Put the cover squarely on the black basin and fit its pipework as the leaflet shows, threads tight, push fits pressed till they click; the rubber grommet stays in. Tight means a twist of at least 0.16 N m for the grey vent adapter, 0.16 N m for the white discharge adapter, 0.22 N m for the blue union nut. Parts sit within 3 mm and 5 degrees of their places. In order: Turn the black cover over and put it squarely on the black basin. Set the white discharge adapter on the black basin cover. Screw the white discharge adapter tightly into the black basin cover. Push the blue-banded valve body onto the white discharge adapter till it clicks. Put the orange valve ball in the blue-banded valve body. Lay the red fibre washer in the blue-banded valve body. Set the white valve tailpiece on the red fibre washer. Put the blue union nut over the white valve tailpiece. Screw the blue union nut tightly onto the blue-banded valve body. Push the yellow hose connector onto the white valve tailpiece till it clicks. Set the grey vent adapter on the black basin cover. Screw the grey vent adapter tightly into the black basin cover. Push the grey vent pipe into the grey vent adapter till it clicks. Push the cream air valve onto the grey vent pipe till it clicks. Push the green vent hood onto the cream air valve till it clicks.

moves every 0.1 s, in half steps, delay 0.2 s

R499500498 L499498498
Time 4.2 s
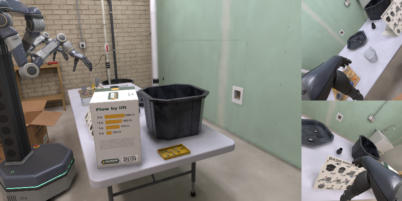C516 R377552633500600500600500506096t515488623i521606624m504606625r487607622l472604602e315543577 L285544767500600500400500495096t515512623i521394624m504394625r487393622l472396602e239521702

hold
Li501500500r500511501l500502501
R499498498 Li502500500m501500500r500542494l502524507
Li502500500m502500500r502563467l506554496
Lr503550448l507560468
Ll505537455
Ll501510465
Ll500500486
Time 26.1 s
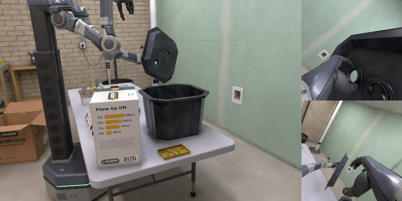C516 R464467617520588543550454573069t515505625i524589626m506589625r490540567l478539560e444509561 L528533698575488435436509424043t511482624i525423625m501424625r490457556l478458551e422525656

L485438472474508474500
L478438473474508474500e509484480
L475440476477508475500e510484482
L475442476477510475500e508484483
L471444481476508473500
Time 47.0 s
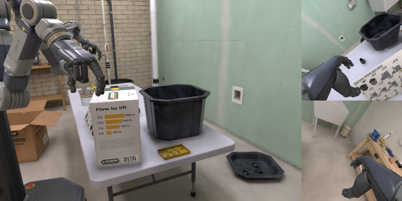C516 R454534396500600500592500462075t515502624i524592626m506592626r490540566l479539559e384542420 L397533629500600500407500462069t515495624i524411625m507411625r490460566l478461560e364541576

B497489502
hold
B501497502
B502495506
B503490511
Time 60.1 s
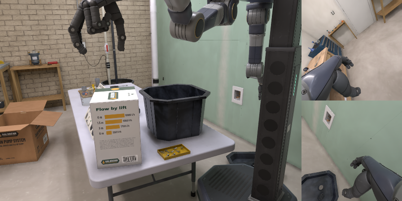C516 R710623664500600500571500571075t515502624i523592626m506592626r490540566l479539559e653554580 L474505372500600500589500545069t515495624i524411625m507411625r490460566l478461560e531493437

R501546502e501540502 L501544502e500544500
R501542502e500540500 L501540502e500540500
R503540501e500540500 L503538501e500540500
R502538499e499540498 L503534501e500538500
R502538499e499540498 L503536501e500538500
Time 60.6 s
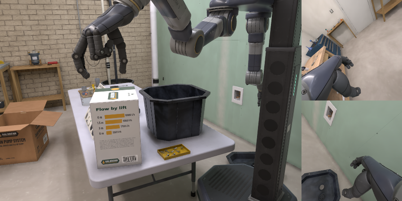C516 R710636665500600500571500571075t515502624i523592626m506592626r490540566l479539559e653565581 L474518372500600500589500545069t515495624i524411625m507411625r490460566l478461560e531505438

R500540500e500540500 L503536501e500538500
R501542502e500540500 L503540501e500540500
R501540502e500540500 L501538502e500540500
R501540502e500540500 L501540502e500540500
R500540500e500540500 L503536501e500538500
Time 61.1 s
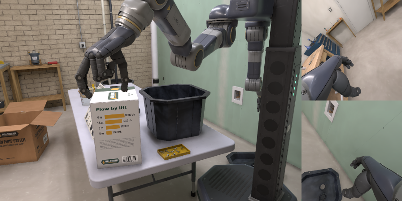C516 R710647664500600500571500571075t515502624i523592626m506592626r490540566l479539559e653576581 L474529372500600500589500545069t515495624i524411625m507411625r490460566l478461560e531517438

R500540500e499540498 L503536501e500538500
R502542499e500540500 L502538499e500540500
R502540499e500540500 L502538499e500538500
R501540502e500540500 L503538501e500540500
R501542502e500540500 L501538502e500542500
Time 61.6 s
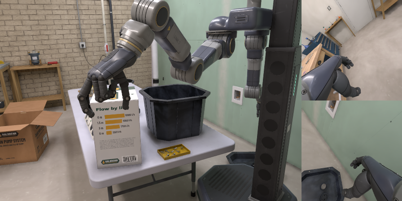C516 R710658664500600500571500571075t515502624i523592626m506592626r490540566l479539559e653587581 L474540372500600500589500545069t515495624i524411625m507411625r490460566l478461560e531528438

R501542502e500540500 L501540502e500542500
R502540499e500540500 L501538502e500540500
R502538499e499540498 L503536501e500538500
R500540500e500540500 L503536501e500538500
R500540500e500540500 L503536501e500538500
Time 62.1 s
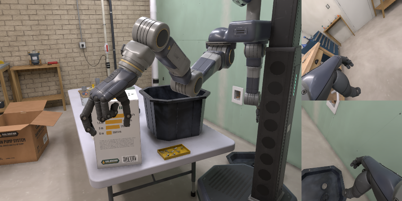C516 R710669664500600500571500571075t515502624i523592626m506592626r490540566l479539559e653599581 L474551372500600500589500545069t515495624i524411625m507411625r490460566l478461560e531539438

R501540502e500540500 L501538502e500538500
R501540502e500540500 L500538500e500538500
R500538500e500540500 L502536499e500538500
R500532500e499540498 L503530501e499534498
R500526500e498536497 L503522501e499528498
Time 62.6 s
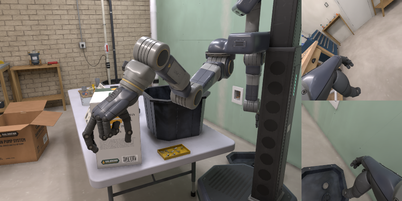C516 R710680665500600500571500571075t515502624i523592626m506592626r490540566l479539559e653610581 L474562372500600500589500545069t515495624i524411625m507411625r490460566l478461560e531550438

R502518499e499524498 L501514502e499518498
L501506502
hold
hold
hold
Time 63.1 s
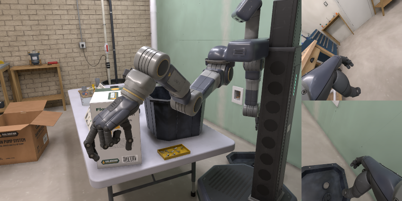C516 R710685664500600500571500571075t515502624i523592626m506592626r490540566l479539559e653617580 L474567372500600500589500545069t515495624i524411625m507411625r490460566l478461560e530556437

hold
R501504502 L502500499
R501508502e500508500 L502506499e500506500
R500516500e500516500 L503514501e500516500
R500526500e500524500 L501522502e500526500
R500534500e500532500 L501530502e500532500
R500540500e500538500 L503538501e500540500
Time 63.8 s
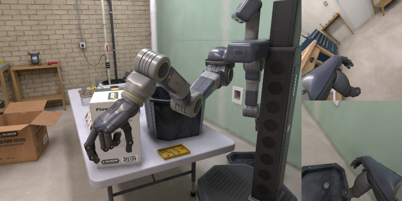C516 R710687664500600500571500571075t515502624i523592626m506592626r490540566l479539559e653619580 L474569372500600500589500545069t515495624i524411625m507411625r490460566l478461560e530558437

R500546500e501540502 L503544501e500544500
R500550500e501540502 L503548501e501548502
R501548502e501540502 L500546500e501546502
R501542502e501540502 L500540500e500540500
R500540500e500540500 L501538502e500540500
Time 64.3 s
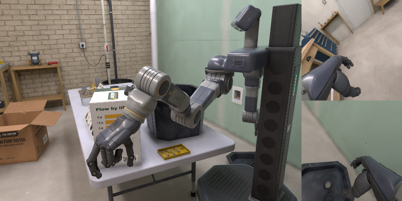C516 R710698664500600500571500571075t515502624i524592626m506592626r490540566l479539559e653629580 L474580372500600500589500545069t515495624i524411625m507411625r490460566l478461560e531569438

R502538499e499540498 L503534501e500538500
R502540499e500540500 L503536501e500538500
R500542500e500540500 L503540501e500540500
R501540502e500540500 L500540500e500540500
R501542502e500540500 L500540500e500540500
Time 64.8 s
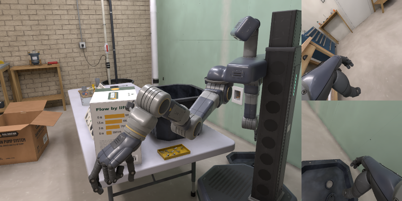C516 R710710664500600500571500571075t515502624i523592626m506592626r490540566l479539559e653640580 L474591372500600500589500545069t515495624i524411625m507411625r490460566l478461560e531580438

R500540500e500540500 L501536502e500540500
R500538500e499540498 L503536501e500540500
R500542500e500540500 L502538499e500540500
R500542500e500540500 L502538499e500540500
R500542500e500540500 L501540502e500540500
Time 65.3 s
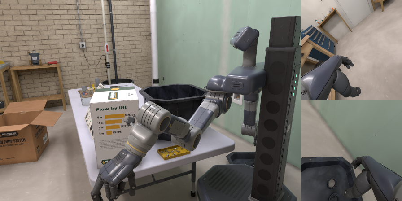C516 R710721665500600500571500571075t515502624i523592626m506592626r490540566l479539559e653651581 L474603372500600500589500545069t515495624i524411625m507411625r490460566l478461560e531592438

R500540500e500540500 L501538502e500540500
R500540500e500540500 L501538502e500540500
R502540499e500540500 L503538501e500540500
R502542499e500540500 L502538499e500540500
R500540500e500540500 L500536500e500538500
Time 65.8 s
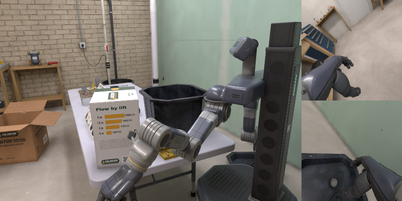C516 R710732664500600500571500571075t515502624i523592626m506592626r490540566l479539559e653663580 L474614372500600500589500545069t515495624i524411625m507411625r490460566l478461560e531603438

R501540502e500540500 L501536502e500540500
R501540502e500540500 L501538502e500540500
R500540500e500540500 L500540500e500540500
R500538500e500540500 L502536499e500538500
R500540500e500540500 L503536501e500538500
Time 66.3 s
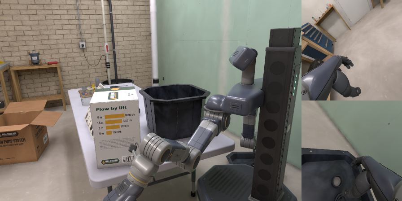C516 R711743665500600500571500571075t515502624i523592626m506592626r490540566l479539559e653674581 L474625372500600500589500545069t515495624i524411625m507411625r490460566l478461560e531614438

R500536500e499540498 L503532501e500536500
R500528500e498540497 L500526500e499530498
R500520500e499528498 L500518500e501520497
R500512500e500512500
L503500501
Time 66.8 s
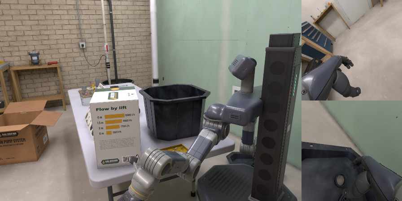C516 R710753665500600500571500571075t515502624i523592626m506592626r490540566l479539559e653685580 L474635372500600500589500545069t515495624i524411625m507411625r490460566l478461560e530624437

hold
hold
L500500500
hold
R500514500
R500534500
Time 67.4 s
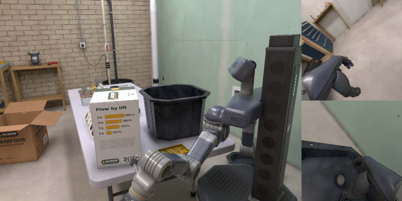C516 R710754665500600500571500571075t515502624i523592626m506592626r490540566l479539559e653686580 L474636372500600500589500545069t515495624i524411625m507411625r490460566l478461560e531625437

R501548502
R501550502
R500550500
R500548500
R500540500
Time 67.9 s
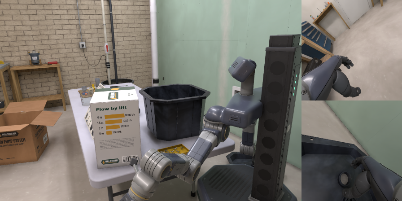C516 R710763665500600500571500571075t515502624i523592626m506592626r490540566l479539559e655686583 L474636372500600500589500545069t515495624i524411625m507411625r490460566l478461560e531625437

R500530500
R500520500
hold
R498510497
Rt500506500i500496500m500495500
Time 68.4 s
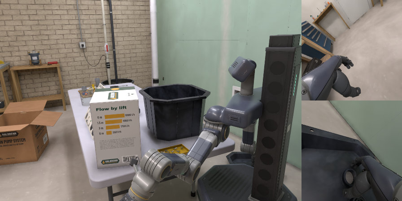C516 R711772665501600501571499571074t515502624i523592626m506590625r490540566l479539559e657685587 L474636372500600500589500545069t515495624i524411625m507411625r490460566l478461560e531625437

hold
Ri500496500
Rt500507501i500496500m500495501
Ri500496500m500495501
Rt500506500i500496500m500495500
Rt500504500i500496500m500495500
Rt500504500i500495500m500495500
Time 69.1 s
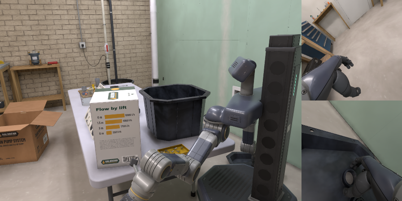C516 R711772665501600501571499571066t515505625i523586626m506586625r490540566l479539559e657685587 L474636372500600500589500545069t515495624i524411625m507411625r490460566l478461560e531625437

Rt500505500m500500501
Ri500495500
Rt500505500i500495500
Rt500506500i500495500
Ri500495500
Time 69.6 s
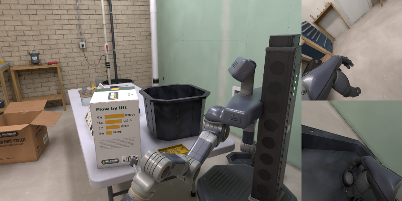C516 R711772665501600501571499571059t515507624i523579626m506584625r490540566l479539559e657685587 L474636372500600500589500545069t515495624i524411625m507411625r490460566l478461560e531625437

Rt500506500i500495500
Ri500494500
Rt501506500i500499500
Rt501510500i500495499m500495499
Rt503532494i498484496m500485496r500500498l500500498
Rt505551483i497474492m499475492r500500497
Rt506555477i497470489m499478492r500500497l501500497
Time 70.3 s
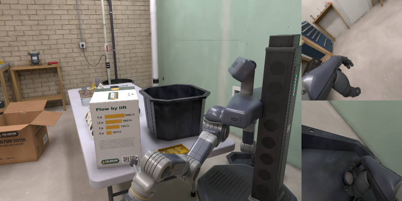C516 R711772665501600501571499571053t514511624i524575626m506583626r490540566l479539559e657685587 L474636372500600500589500545069t515495624i524411625m507411625r490460566l478461560e531625437

Rt507556475i497467488m499478492r500500497
Ri496467488m500477492r500500497l501501497
Rr500500497
Rr500500497l500500498
Ri500466488r500501497l500500498
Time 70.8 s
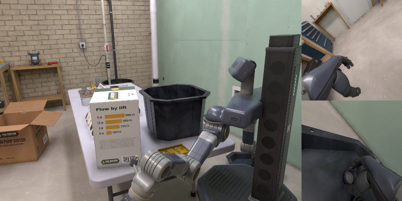C516 R711772665500600500571500571044t515515624i524573625m505575624r490540561l479539556e657685587 L474636372500600500589500545069t515495624i524411625m507411625r490460566l478461560e531625437

R500508493 L501496502
R500502493e502492499 L501490502e500492500
R498494494r500501498l500501499e502482499 L501480502e500484500
R500482496e500474500 L502474499e500476500
R502466499e497468499 L502470499e500468500
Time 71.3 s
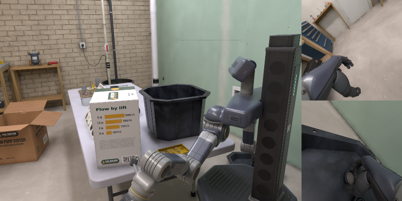C516 R711772665500600500570500571044t513516624i519574625m504576624r490541558l479540553e657684587 L474636372500600500589500545069t515495624i524411625m507411625r490460566l478461560e531625437

R502452503t507555475r499501499l500501499e500462500 L502462499e500462500
R502446503e499458498 L500456500e500456500
R501438502e496460493 L500450500e499452498
R501440502t502555474m501478492r500501500e497460495 L500452500e499454498
R501448502498500504500e502460499 L502456499e500456500
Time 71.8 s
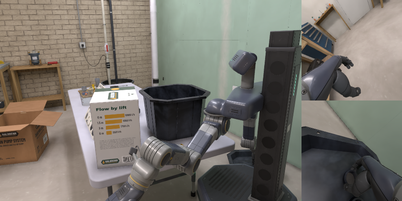C516 R711764664501600500571499571043t517515625i517573625m504574624r490542556l478542551e657675586 L474625372500600499589500545069t515495624i524411625m507411625r490460566l478461560e531615437

R500458500t501555474e504460502 L502464499e500462500
R501458502e501460502 L499464498e500462500
R501456502t501555475e500460500 L499462498e500460500
R499456503e500460500 L500462500e500462500
R500458500e501460502 L502464499e500464500
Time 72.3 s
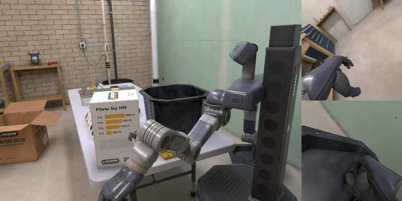C516 R711750664500600500571500571043t515515624i516573625m504575624r490543556l478542551e657664586 L474613372500600500589500545069t515495624i524411625m507411625r490460566l478461560e530603437

R500456500497500502500e500460500 L502462499e500462500
R500456500t503555475e500462500 L500462500e500462500
R501462502e501462502 L500466500e500466500
R501462502e501462502 L500466500e500466500
R501458502e500462500 L502464499e500464500
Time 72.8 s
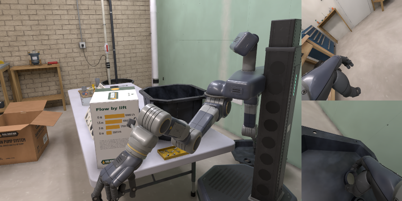C516 R710739665500600500571500571044t512515624i516573625m504575624r490543556l478542551e656654586 L474602372500600499589500545069t515495624i524411625m507411625r490460566l478461560e530592437

R500458500e499462498 L502462499e500462500
R500458500e499462498 L502464499e500462500
R501458502e500462500 L500464500e500464500
R501458502e500462500 L500464500e500464500
R500460500e500462500 L500464500e500464500
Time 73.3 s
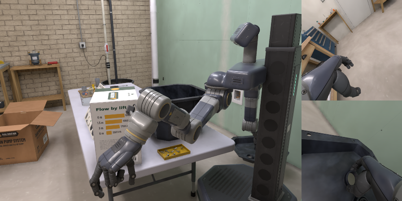C516 R711729665500600500571500571044t507515624i517572625m504576624r490543556l478542551e656644586 L475592372500600500589500545069t515495624i524411625m507411625r490460566l478461560e530582437

R500460500e500462500 L501466497e500464500
R500462500e500462500 L501466497e500464500
R501458502e500462500 L502464499e500464500
R501460502t510555476m501476491e500462500 L500464500e500466500
R500460500e500462500 L500466500e500466500
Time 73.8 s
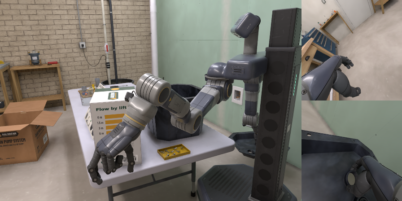C516 R710719665500600500571500571044t507515624i517572625m504576624r490543556l478542551e656633586 L474582372500600500589500545069t515495624i524411625m507411625r490460566l478461560e530572437

R500460500e500462500 L502466499e500464500
R501458502e502462499 L502464499e500462500
R501458502e502462499 L500464500e500464500
R500458500e500462500 L500464500e500464500
R500460500e500462500 L502464499e500464500
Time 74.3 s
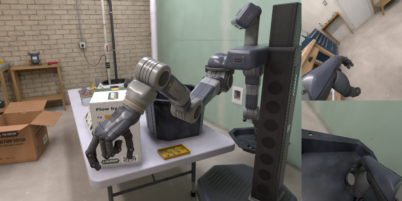C516 R710709665500600500571500571044t509515624i517572625m504576624r490543556l478542551e657623586 L474572372500600500589500545069t515495624i524411625m507411625r490460566l478461560e530562437

R500462500e501462502 L502466499e500464500
R503466501e502460503 L502470499e501468502
R501472502e503464505 L499478498e501474502
R500482500e503476505 L499486498e501484502
hold
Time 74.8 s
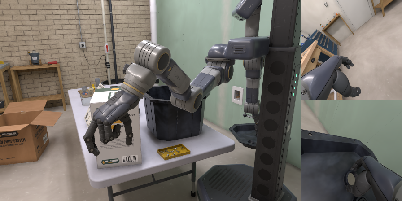C516 R711700665500600500571500571044t509515624i517572625m504576624r490543556l478542551e657613586 L475563372500600500589500545069t515495624i524411625m507411625r490460566l478461560e530552437

hold
hold
hold
Rt510555475
L502498499
R501488502 L502494499
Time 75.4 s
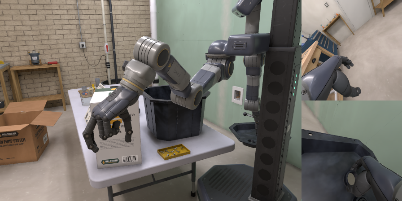C516 R710698665500600500571500571044t509515624i517572625m504576624r490543556l478542551e657610587 L474561372500600499589500545069t515495624i524411625m507411625r490460566l478461560e531550437

R501480502e499488498 L502486499e500488500
R500472500e500476500 L502478499e500478500
R500466500e500466500 L500470500e500470500
R500460500e500464500 L500464500e500464500
R500450500e498462497 L502456499e500456500
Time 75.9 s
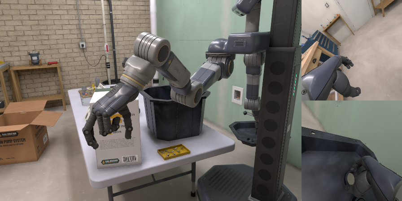C516 R711695665500600500571500571044t511515624i517572625m504575624r490543556l478542551e657608586 L474558372500600499589500545069t515495624i524411625m507411625r490460566l478461560e531547437

R500446500e497462495 L502452499e499452498
R501452502e499462498 L501456497e500456500
R500458500e500462500 L499462498e500462500
R500460500e500462500 L500466500e500466500
R500458500e500462500 L502464499e500464500
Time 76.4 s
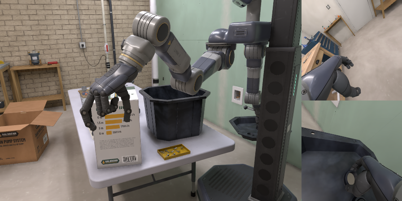C516 R710683665500600500571500571044t511515624i517572625m504575624r490543556l478542551e657598586 L474546372500600499589500545069t515495624i524411625m507411625r490460566l478461560e530536437

R501458502e500462500 L502464499e500464500
R501460502t506555475m501477492e500462500 L502464499e500464500
R500460500e500462500 L500466500e500464500
R500458500e500460500 L500464500e500464500
R502458499e500460500 L502464499e500464500
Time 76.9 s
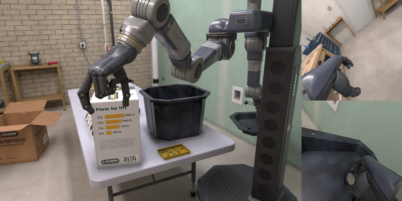C516 R710673665500600500571500571044t511515624i517572625m504575624r490543556l478542551e657587586 L474536372500600500589500545069t515495624i524411625m507411625r490460566l478461560e530526437

R503458501e500460500 L501464497e500462500
R501458502e502462499 L501462497e500462500
R500458500e502462499 L502462499e500462500
R500458500e500460500 L502464499e500464500
R500456500e499460498 L500460500e500460500
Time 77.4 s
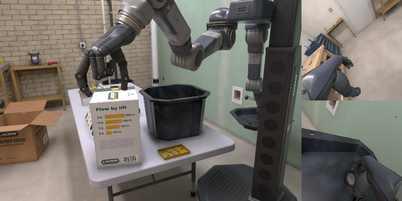C516 R711663665500600500571500571044t510515624i517572625m503576624r490543556l478542551e657577586 L474526372500600499589500545069t515495624i524411625m507411625r490460566l478461560e530515437

R501456502e500462500 L500460500e500462500
R502458499e500462500 L502464499e500464500
R502460499e500462500 L502466499e500464500
R500458500e500462500 L501462497e500462500
R501456502e500462500 L499462498e500462500
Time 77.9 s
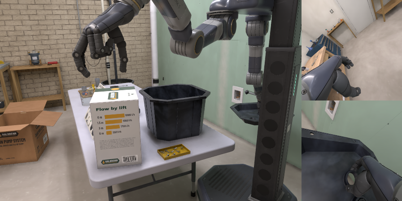C516 R710652665500600500571500571044t510515624i517572625m503576624r490543556l478542551e657567586 L474515372500600500589500545069t515495624i524411625m507411625r490460566l478461560e530505437

R501460502e501462502 L502464499e500464500
R500462500e501462502 L502466499e500466500
R500458500e500462500 L502464499e500464500
R500458500e500462500 L502464499e500464500
R500458500e500462500 L500464500e500464500
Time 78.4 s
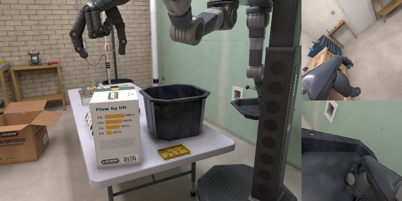C516 R710642665500600500571500571044t510515624i517572625m503576624r490543556l478542551e657556586 L474505372500600499589500545069t515495624i524411625m507411625r490460566l478461560e530495437

R500458500e500462500 L500464500e500462500
R503460501e501460502 L501464497e500464500
R503468501e503460505 L501472497e501470502
R501476502e503468505 L502482499e501478502
R500484500e503482505 L502490499
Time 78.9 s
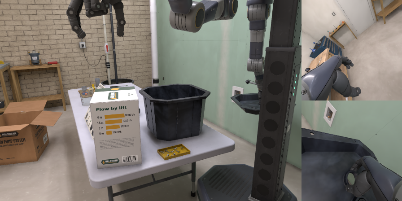C516 R710632665500600500571500571044t510515624i517572625m503576624r490543556l478542551e657546586 L474495372500600499589500545069t515495624i524411625m507411625r490460566l478461560e530485437

hold
hold
hold
hold
hold
R489486505498496501500
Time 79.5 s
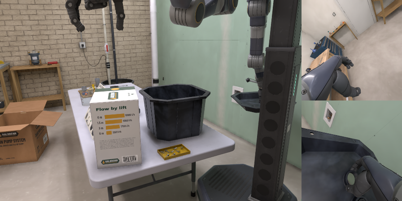C516 R710630665500600500571500571044t510515624i517572625m503576624r490543556l478542551e657541587 L474493372500600499589500545069t515495624i524411625m507411625r490460566l478461560e531482437

R477474508498490501500
R458460512496482500500
R443448515497476502500
R432438520498474501500
R429434522498472501500
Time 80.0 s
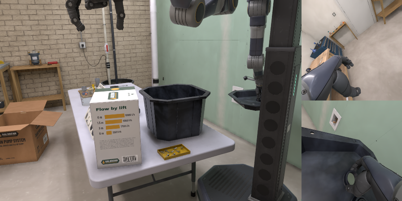C516 R704624667500600500563500578044t510515624i516572625m503576624r490543556l478542551e655542583 L474492372500600499589500545069t515495624i524411625m507411625r490460566l478461560e531482437

R433438521497472502500
R445446518497476502500
R461460513498484501500
R477474508498490501500
R489486502
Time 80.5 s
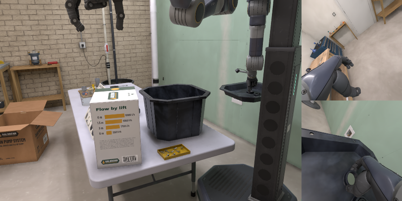C516 R686609672500600500543500591044t510515624i516572625m503576624r490543556l478542551e650543576 L474493372500600499589500545069t515495624i524411625m507411625r490460566l478461560e531482437

hold
R503494501
hold
hold
hold
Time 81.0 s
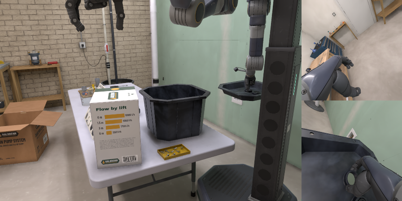C516 R683608673500600500540500592044t509515624i516572625m503576624r490543556l478542551e650543575 L474493372500600500589500545069t515495624i524411625m507411625r490460566l478461560e531482437

R492488510500498504500
R480480525505498511500
R463468542509498518500
R448462557512496523500 L500498504
R439456565514496526500 L497496528500506500500
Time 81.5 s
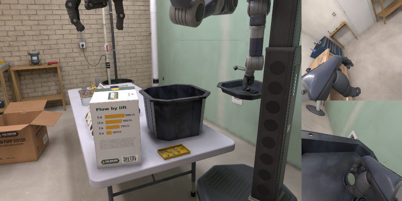C516 R680605676495600504539499592044t509515624i516572625m503576624r490543556l478542551e650543576 L474493372500600500589500545069t515495624i524411625m507411625r490460566l478461560e531482437

R435452562514496529500 L490494556500512500500
R432448557515494531500 L483492582500516500500
R428446555515494531500 L480490596502520499500
R428446551512494530500e512496523 L480490603502522499500
R427444546512494530500m501475491e512494523 L480490603502522499500
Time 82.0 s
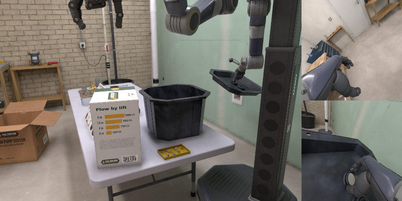C516 R661594694468593518536494593043t506516624i517572625m503576624r490543556l478542551e653543583 L471491386500600499593500536069t515495624i524411625m507411625r490460566l478461560e527488442

R429442541512494530500 L482490602502522499500
R424440537511492533500t517554476m501475490 L482488602503522501500
R422440531510492531500 L484488602503522501500
R422438526510492531500t521555476 L488488605503524501500
R420436523509490532500 L493488604503524501500e485516533
